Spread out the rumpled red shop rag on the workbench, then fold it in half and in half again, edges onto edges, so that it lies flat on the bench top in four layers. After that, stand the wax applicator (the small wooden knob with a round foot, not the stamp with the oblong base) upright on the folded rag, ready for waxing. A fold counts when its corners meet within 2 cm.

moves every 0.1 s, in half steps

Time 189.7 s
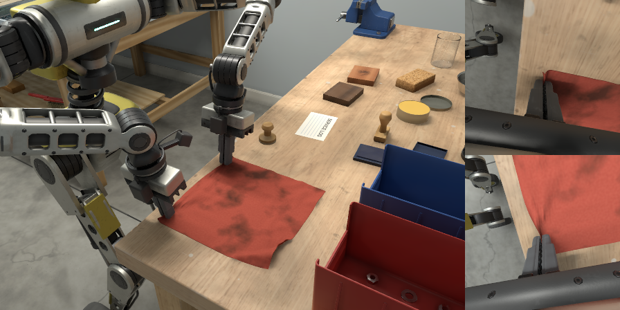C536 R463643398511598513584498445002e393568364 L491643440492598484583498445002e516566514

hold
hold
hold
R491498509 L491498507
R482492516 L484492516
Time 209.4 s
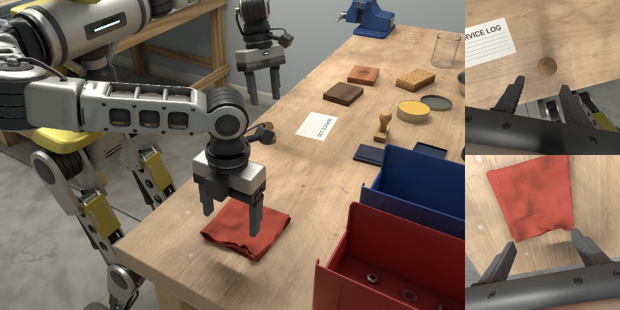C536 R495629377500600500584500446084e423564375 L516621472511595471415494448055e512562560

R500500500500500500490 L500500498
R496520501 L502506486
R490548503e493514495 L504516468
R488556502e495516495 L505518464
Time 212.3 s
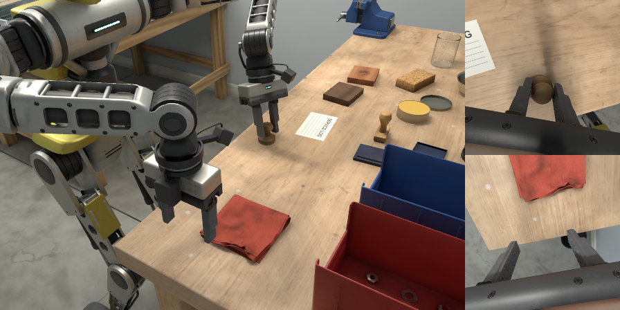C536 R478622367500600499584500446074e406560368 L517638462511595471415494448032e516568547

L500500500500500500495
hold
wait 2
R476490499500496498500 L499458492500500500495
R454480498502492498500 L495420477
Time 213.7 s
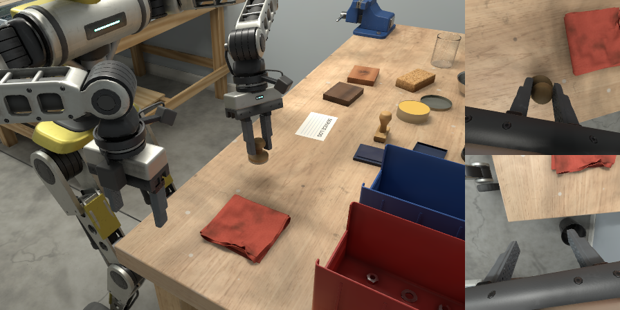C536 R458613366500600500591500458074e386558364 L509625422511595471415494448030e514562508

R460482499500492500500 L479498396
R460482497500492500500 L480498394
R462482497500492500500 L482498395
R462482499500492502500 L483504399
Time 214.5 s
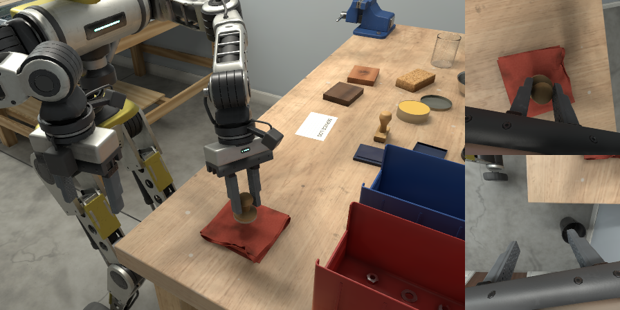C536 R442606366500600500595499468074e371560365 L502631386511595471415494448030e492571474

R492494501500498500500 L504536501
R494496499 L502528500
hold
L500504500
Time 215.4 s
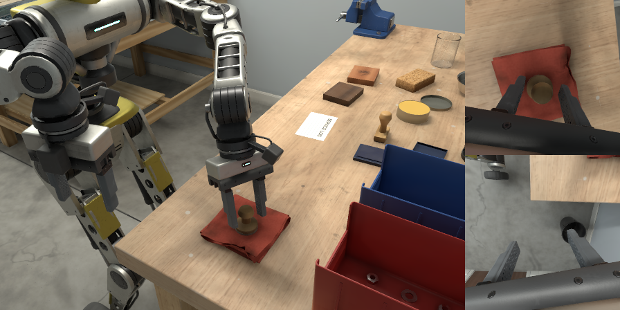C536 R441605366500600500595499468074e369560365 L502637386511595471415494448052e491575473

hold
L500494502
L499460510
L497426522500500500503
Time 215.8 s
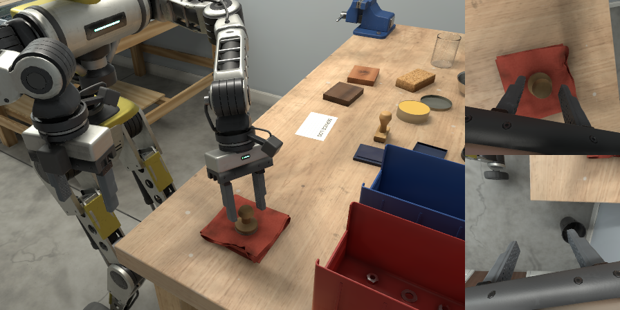C536 R441605365500600500595500468074e369560365 L502633387511595471415494448052e493572475

L498420544
L497434566
L501450581
L502460589
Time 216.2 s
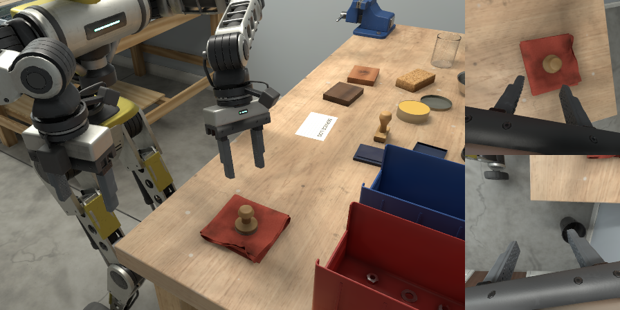C536 R441605366500600500595499468074e369560365 L502619399512595470415494448055e503562487

L502464593
L502464595
L502464593e529468585
Re500492502 L504464593
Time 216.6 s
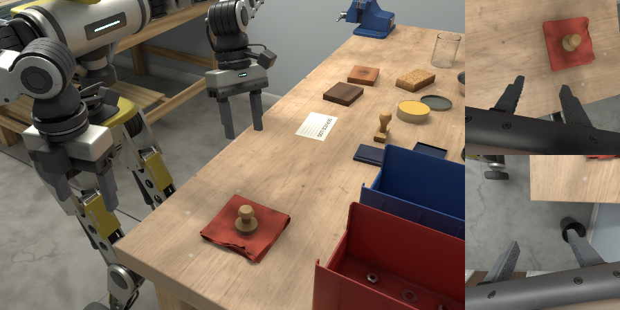C536 R441605366500600500595500468074e369561365 L502610422512595470415494448055e512555506

L504466593
L503468587
L501480555
hold
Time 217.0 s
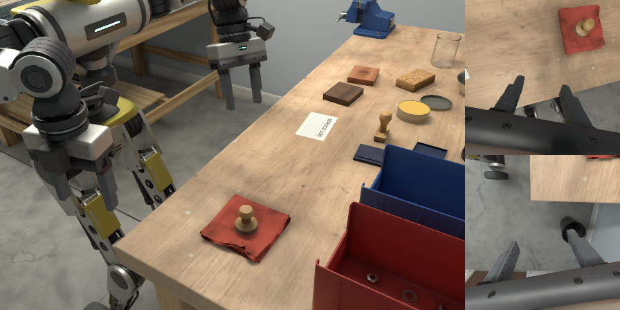C536 R441605366500600500595499468074e369559366 L502604437511595470415494448055e515551522

hold
hold
hold
hold
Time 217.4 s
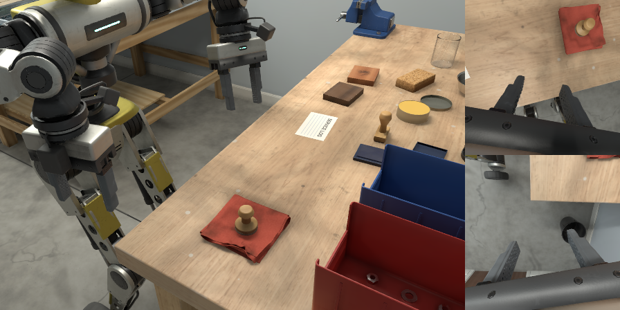C536 R441605366500600500595499469074e369559366 L502604436511595471415494448055e515551522

hold
hold
hold
hold
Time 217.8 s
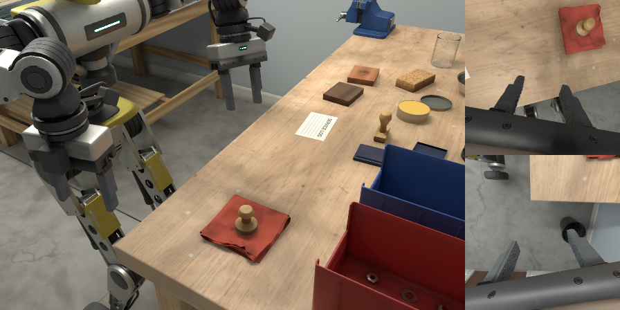C536 R441605366500600500595499468074e369559366 L502604436511595471415494448055e515551522

done
